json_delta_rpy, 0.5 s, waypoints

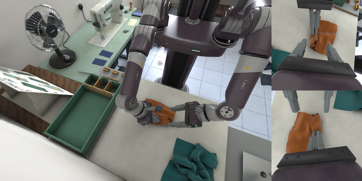R 571 -11 33, -21 52 -83, 93 37 -1, 3. L 542 60 68, 11 -71 -70, -99 -17 1, 68. Base. Camera 814 15 657, -49 -25 -84, -39 92 -4

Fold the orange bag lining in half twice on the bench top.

{"right": {"position": {"x": -0.3, "y": 0.5, "z": 0.2}, "rotation": {"roll": 0.0, "pitch": 0.0, "yaw": 0.1}, "grip": 0.02}, "left": {"position": {"x": 4.0, "y": -13.5, "z": -37.9}, "rotation": {"roll": 0.3, "pitch": 0.0, "yaw": -0.8}, "grip": 0.55}, "base": {"forward": -0.1, "left": 0.0, "turn_left": 0.0}}
